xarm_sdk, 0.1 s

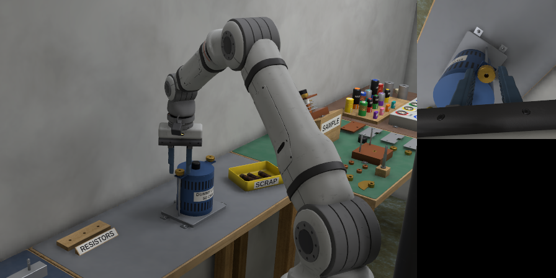R 567 -397 953, 0 0 -100, 89 46 0, 32. Camera -109 852 1603, 40 -84 -37, -90 -44 4
arm.set_servo_cartesian([566.8, -396.7, 953.4, -179.8, 0.0, 117.3])
arm.set_gripper_position(244)

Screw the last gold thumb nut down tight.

arm.set_servo_cartesian([566.8, -396.7, 953.0, -179.8, 0.0, 126.8])
arm.set_gripper_position(127)
